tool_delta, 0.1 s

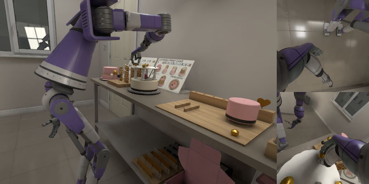R -15 63 1195, 4 100 2, -88 2 47, 17, tips 15 30 124, 24 62 125, 6 62 125, -10 43 56. L -600 545 940, -22 40 -89, -25 -90 -35, 96, tips 15 12 123, 21 -106 124, 4 -106 125, -13 -107 122. Base. Camera 1079, 1 24 97, 100 -6 0

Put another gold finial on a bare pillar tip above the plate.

R499500501501501548485t501520493i498491497m500491496r500500500 L500500500500500500500
